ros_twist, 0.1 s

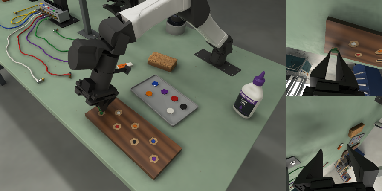R 228 -89 99, 26 60 -76, -39 78 48, 75. L 592 228 41, 42 -4 -90, -11 99 -9, 22. Camera 783 636 545, -46 -52 -72, -75 66 2

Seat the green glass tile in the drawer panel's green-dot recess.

right_twist: {linear: {x: 0.000, y: 0.000, z: 0.000}, angular: {x: 0.00, y: 0.00, z: 0.00}}
right_gripper: {position: 0.075}
left_twist: {linear: {x: 0.012, y: 0.003, z: -0.003}, angular: {x: -0.02, y: 0.02, z: 0.00}}
left_gripper: {position: 0.018}
